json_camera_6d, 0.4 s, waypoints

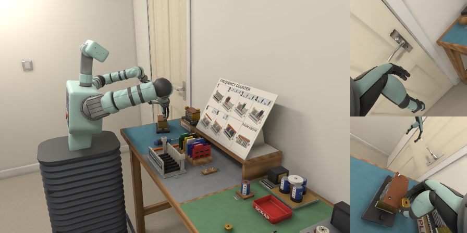R -61 5 1682, 2 94 33, 22 -33 92, 20, tips 12 23 104, 18 57 106, 3 54 106. L -175 -173 2043, 3 94 33, -91 16 -38, 66, tips 13 0 104, 18 -78 105, 3 -79 106. Base. Camera 658, -2 -94 -33
{"right": {"position": [-0.061, 0.005, 1.682], "rotation": [-0.975, -0.053, 0.214, 0.220, -0.330, 0.918], "gripper": 0.020, "thumb": [0.012, 0.023, 0.104], "index": [0.018, 0.057, 0.106], "middle": [0.003, 0.054, 0.106]}, "left": {"position": [-0.175, -0.173, 2.043], "rotation": [0.410, 0.291, -0.864, -0.912, 0.159, -0.379], "gripper": 0.066, "thumb": [0.013, 0.000, 0.104], "index": [0.018, -0.078, 0.105], "middle": [0.003, -0.079, 0.106]}, "base": [0.000, 0.000, 0.000]}

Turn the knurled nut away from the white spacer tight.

{"right": {"position": [-0.062, 0.006, 1.681], "rotation": [-0.790, -0.188, 0.583, 0.612, -0.275, 0.741], "gripper": 0.003, "thumb": [0.014, 0.040, 0.099], "index": [0.017, 0.045, 0.103], "middle": [0.004, 0.048, 0.103]}, "left": {"position": [-0.175, -0.173, 2.042], "rotation": [0.410, 0.292, -0.864, -0.912, 0.159, -0.379], "gripper": 0.066, "thumb": [0.013, 0.000, 0.104], "index": [0.018, -0.078, 0.105], "middle": [0.003, -0.078, 0.106]}, "base": [0.000, 0.000, 0.000]}
